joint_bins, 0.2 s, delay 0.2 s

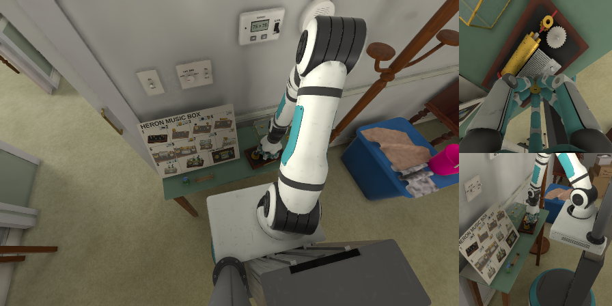R joints 20 38 131 0 11 164, 401 -125 68, 0 0 -100, -100 7 0, 20, tips 0 -18 147, 17 -6 146, 11 14 146, -10 15 146, -17 -6 147. Torso joints 767. Camera 5 172 915, 46 -10 -88, -21 -98 0

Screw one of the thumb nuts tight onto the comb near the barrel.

128 128 128 128 128 51 40 128 128 128 128 128 128 128 129 128 128 128 128 128 128 128 128
